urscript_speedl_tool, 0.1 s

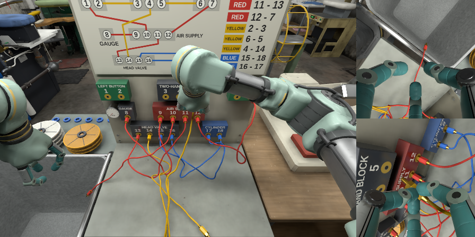R 52 341 460, 8 81 58, -17 58 -80, 2, tips 0 -4 141, 11 3 145, -11 3 145. L -356 410 263, -13 99 5, -93 -14 34, 26, tips 0 21 146, 18 -10 146, -18 -11 146. Base. Head 0 40. Camera 1539, 0 65 76, 100 0 0

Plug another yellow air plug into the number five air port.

speedl(in_tool([-0.005, -0.020, 0.024, 0.00, 0.04, -0.01]), a=5) # right
rq_move(255) # right
set_thumb([0.000, 0.000, 0.000]) # right
set_index([0.000, 0.000, 0.000]) # right
set_middle([0.000, 0.000, 0.000]) # right
speedl(in_tool([0.000, 0.000, 0.000, 0.00, 0.00, 0.00]), a=5) # left
rq_move(208) # left
set_thumb([0.000, 0.000, 0.000]) # left
set_index([0.000, 0.000, 0.000]) # left
set_middle([0.000, 0.000, 0.000]) # left
set_base([0.000, 0.000, 0.00])
set_head([0.00, 0.00])
